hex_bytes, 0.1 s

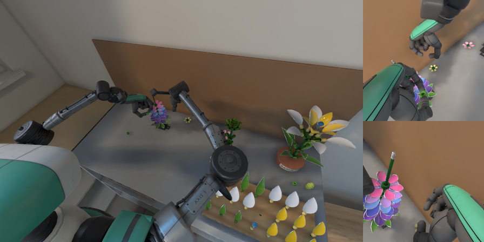R -96 593 596, -14 99 1, -4 -1 100, 11, tips 17 28 106, 18 65 108, 7 44 73, -10 40 65, -22 40 58. L -217 559 523, 23 95 -21, -66 -1 -75, 3, tips 18 -34 106, 19 -59 108, 6 -45 63, -10 -43 56, -22 -42 51. Base. Camera 761, -7 76 64, 100 10 0

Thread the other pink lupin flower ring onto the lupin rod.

7277B78667F47858A1E158008008008008008008008008008018008108008008007F97687237F8800815FFF800800800800800800800800800800800800800800800800800800
